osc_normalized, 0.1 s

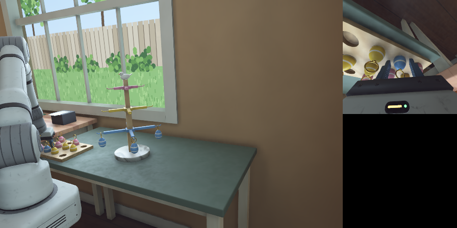R 443 482 37, 28 19 -94, -56 83 0, 51. Camera -278 -691 487, 84 48 -24, 48 -88 -5

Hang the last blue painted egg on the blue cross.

[0.002, 0.000, -0.001, 0.000, 0.000, 0.000, 0.42]
